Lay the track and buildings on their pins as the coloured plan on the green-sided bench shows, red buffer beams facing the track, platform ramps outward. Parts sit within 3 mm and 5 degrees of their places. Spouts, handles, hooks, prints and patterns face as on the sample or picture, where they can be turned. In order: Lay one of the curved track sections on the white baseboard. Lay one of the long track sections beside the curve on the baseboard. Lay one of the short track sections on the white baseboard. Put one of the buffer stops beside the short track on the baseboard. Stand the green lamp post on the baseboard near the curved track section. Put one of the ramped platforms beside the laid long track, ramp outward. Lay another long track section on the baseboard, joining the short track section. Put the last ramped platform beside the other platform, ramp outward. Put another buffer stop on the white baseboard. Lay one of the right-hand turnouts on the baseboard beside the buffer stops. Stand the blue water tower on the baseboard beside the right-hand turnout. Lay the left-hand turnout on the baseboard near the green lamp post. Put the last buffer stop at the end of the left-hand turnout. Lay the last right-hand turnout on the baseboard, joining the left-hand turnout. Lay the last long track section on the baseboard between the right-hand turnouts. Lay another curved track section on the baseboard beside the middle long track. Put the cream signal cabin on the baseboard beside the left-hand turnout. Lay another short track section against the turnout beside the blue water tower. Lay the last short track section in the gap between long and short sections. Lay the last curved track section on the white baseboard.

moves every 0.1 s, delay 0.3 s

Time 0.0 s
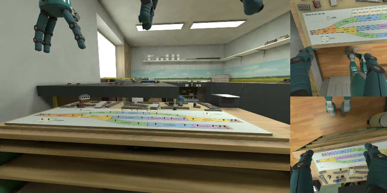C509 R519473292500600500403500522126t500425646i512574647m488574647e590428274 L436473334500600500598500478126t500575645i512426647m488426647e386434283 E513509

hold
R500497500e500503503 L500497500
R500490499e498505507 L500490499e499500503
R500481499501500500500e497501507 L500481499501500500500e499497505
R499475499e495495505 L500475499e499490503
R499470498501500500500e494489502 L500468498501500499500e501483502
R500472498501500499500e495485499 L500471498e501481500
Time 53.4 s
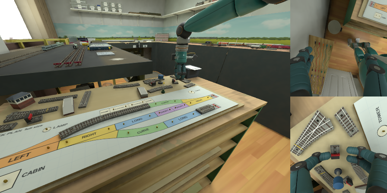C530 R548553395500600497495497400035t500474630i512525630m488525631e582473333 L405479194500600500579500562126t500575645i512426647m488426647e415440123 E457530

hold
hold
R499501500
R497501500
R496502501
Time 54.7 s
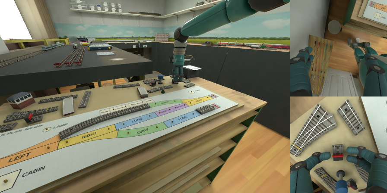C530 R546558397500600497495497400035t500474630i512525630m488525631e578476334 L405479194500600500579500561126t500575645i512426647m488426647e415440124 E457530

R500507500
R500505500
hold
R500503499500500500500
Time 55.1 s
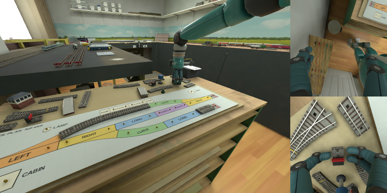C530 R546561397500600497495497400035t500474630i512525630m488525631e577479334 L405479194500600500579500562126t500575645i512426647m488426647e415440124 E457530

hold
hold
R500501500t500503500i500496500m500496500
R500500500i500495500m500495500
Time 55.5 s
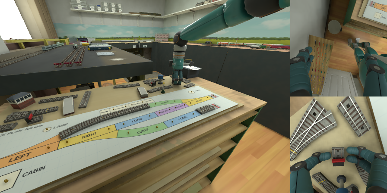C530 R546562397500600498495498400034t500474629i512525630m488525630e577479334 L405479194500600500579500562126t500575645i512426647m488426647e415440124 E457530

Rt500504500
Ri500495500m500495500
Rt500503500i500495500m500495500
Ri500495500
Rt500498500i500500501m500500501
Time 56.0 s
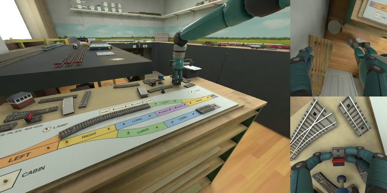C530 R546562397500600498495498400028t500477629i512521630m488521630e577479334 L405479194500600500579500561126t500575645i512426647m488426647e415440124 E457530

Rt500502499i500498499m500498499
Rt500506497i500496497m500496497
R500500500t500509496i500494496m500494496
R500497500i500494497m500494497
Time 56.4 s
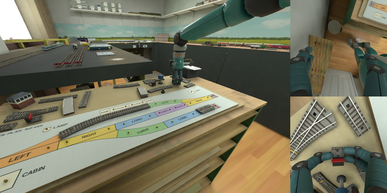C530 R546562397500600498495498400024t500477629i512518631m488518631e577479334 L405479194500600500579500562126t500575645i512426647m488426647e415440124 E457530

R501492500t500509497i500493498m500493498
R500486500e503489500
R500482500t500509496m500493498e503487500
R500485500
R500490500
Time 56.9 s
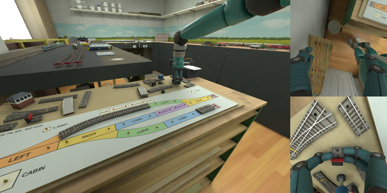C530 R546560397500600498495498400021t500479629i512517629m488517629e577478334 L405479194500600500579500562126t500575645i512426647m488426647e415440124 E457530

hold
R500498500
hold
hold
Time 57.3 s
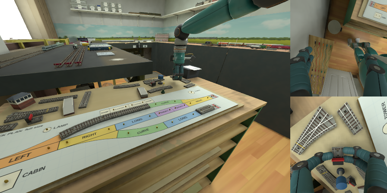C530 R546555397500600498495498400021t500479630i512517630m488517630e579474334 L405479194500600500579500562126t500575645i512426647m488426647e415441124 E457530

R500499499500501500500
R501497498500503500500
R504496493500510500500
R507497488500517500500
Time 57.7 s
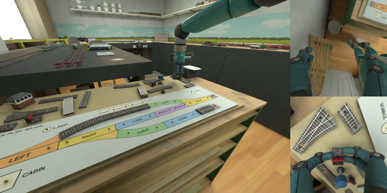C530 R546554397500600498495498400021t500479630i512517630m488517630e579474334 L405479194500600500579500561126t500575645i512426647m488426647e415440124 E457530

R511499482500525500500
R514500477500531500500
R516500473501536501500
R516500472500538501500
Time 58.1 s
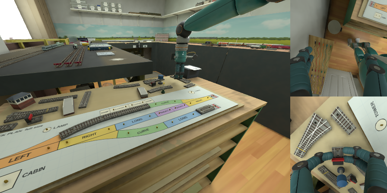C530 R548552394500600498481498402021t500479630i512517630m488517630e583471333 L405479194500600500579500561126t500575645i512426647m488426647e415440123 E457530

R516500472500538500500e522479487
R515500472500538500500
R515499472500538501500
R516499472500538501500
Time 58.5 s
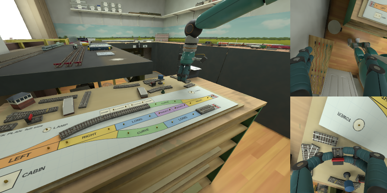C530 R554552383498600499436498423021t500479630i512517630m488517630e595465328 L405479194500600500579500562126t500575645i512426647m488426647e415440123 E457530

R517500472500538500500
R516500472500538500500
R516500473500538500500
R515500473500538501500
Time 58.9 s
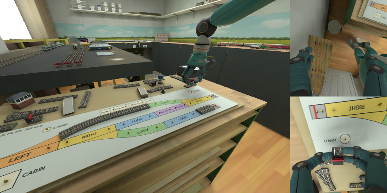C530 R561552370497600500405498470021t500479630i512517630m488517630e604456321 L405479194500600500579500562126t500575645i512426647m488426647e415440124 E457530

R516500472500538501500
R516499472500538500500
R516499472500538500500
R515500473500537500500
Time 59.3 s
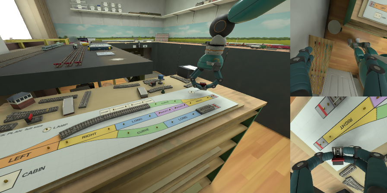C530 R568552358498600501403497526021t500479630i512517630m488517630e611449314 L405479194500600500579500562126t500575645i512426647m488426647e415440124 E457530

R514500476500534500500
R512500480500529500500
R508500486500520500500
R504500491500512501500
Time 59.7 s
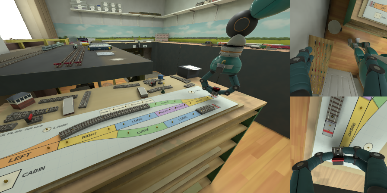C530 R574552346499600502432497573021t500479630i512517630m488517630e614442307 L405479194500600500579500562126t500575645i512426647m488426647e415440124 E457530

R502500496
R501500499499502500500
hold
hold
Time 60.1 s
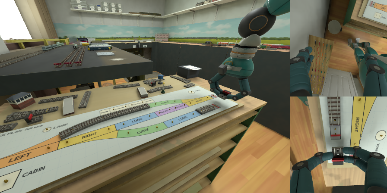C530 R578552340499600503457497590021t500479630i512517630m488517630e616439304 L405479194500600500579500562126t500575645i512426647m488426647e415440124 E457530

R496500499
R492501496
R485502493499499500500
R480503490
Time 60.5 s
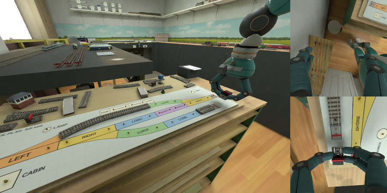C530 R578552339499600502460498592021t500479630i512517630m488517630e616439303 L405479194500600500579500561126t500575645i512426647m488426647e415440124 E457530

R480504491499500500500
R484505493499500501500
R490507496t500509494
R496507498
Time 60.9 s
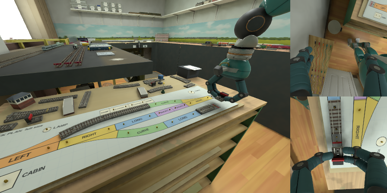C530 R574553337499600501459499591021t500479630i512517630m488517630e615441306 L405479194500600500579500562126t500575645i512426647m488426647e415440124 E457530

R500508499
R501507500
R500507500
R500506500
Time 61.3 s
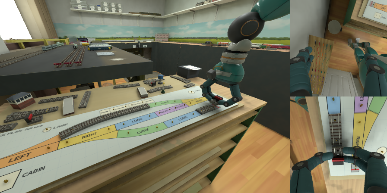C530 R568556335498600500459499591021t500479629i512517630m488517630e614443308 L405479194500600500579500562126t500575645i512426647m488426647e415440124 E457530

R500505500
R500506500
hold
hold
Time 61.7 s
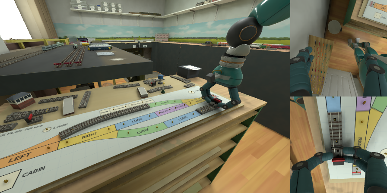C530 R568558335498600500459499591021t500479629i512517630m488517630e613445310 L405479194500600500579500562126t500575645i512426647m488426647e415440124 E457530

hold
R500499499
R500494499
R500488500
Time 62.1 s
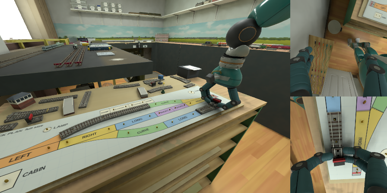C530 R568559335498600500459499591021t500479628i512517630m488517630e613445310 L405479194500600500579500562126t500575645i512426647m488426647e415441124 E457530

R501485501
R506490503
R512497506500500499500
R519500509
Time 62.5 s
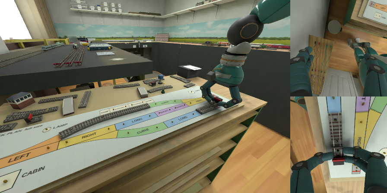C530 R568556334498600500459499591021t500479628i512517631m488517630e614443308 L405479194500600500579500561126t500575645i512426647m488426647e415440123 E457530

R522500510e505496493
R519500507501501500500e505497493
R512500505
hold
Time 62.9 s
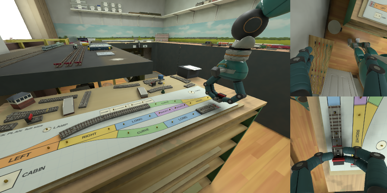C530 R573554337499600500459499591021t500479628i512517631m488517630e615441306 L405479194500600500579500562126t500575645i512426647m488426647e415440124 E457530

hold
R500500500
hold
R500500499
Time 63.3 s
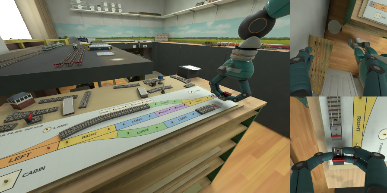C530 R578554339499600501460498592021t500479628i512517631m488517630e616440304 L405479194500600500579500562126t500575645i512426647m488426647e415441124 E457530

R495500497t500508497i500493497
R489500495
R482501491501500501500
R477502489
R481503491500499501500
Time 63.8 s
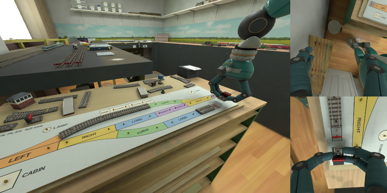C530 R577554338499600501460499592021t500479629i512517630m488517630e616440304 L405479194500600500579500562126t500575645i512426647m488426647e415440124 E457530

R488504495500499501500
R495506498
R498507499
R500508499
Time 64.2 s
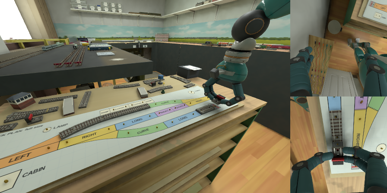C530 R569555335498600502459498591021t500479629i512517630m488517630e615442306 L405479194500600500579500562126t500575645i512426647m488426647e415441124 E457530

R500508499
R500507500
R500506500
hold
